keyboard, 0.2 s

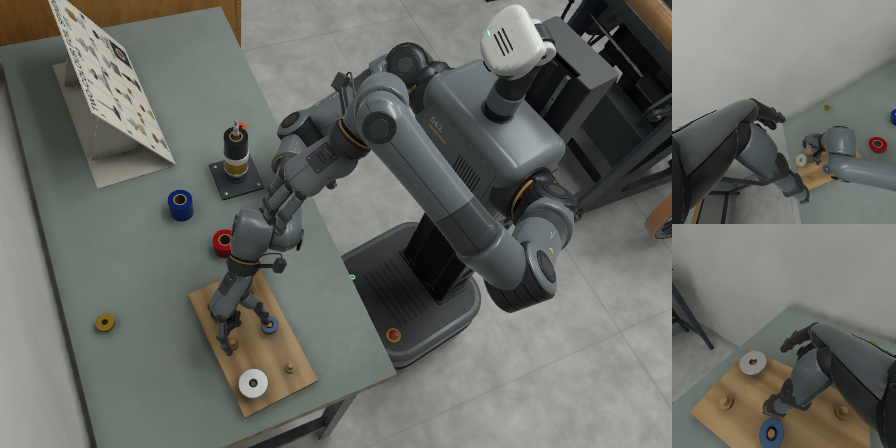R -22 1177 412, 37 84 -38, -78 7 -62, 53, tips 16 -1 124, 28 93 125, 6 44 74, -13 40 66. L 57 823 520, 0 100 0, 83 0 56, 96, tips 17 13 122, 29 -106 123, 6 -107 125, -18 -107 121. Base. Camera 2058, 12 86 50, 99 -14 0

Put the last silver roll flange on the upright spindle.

R> d4 f7 s27 x1
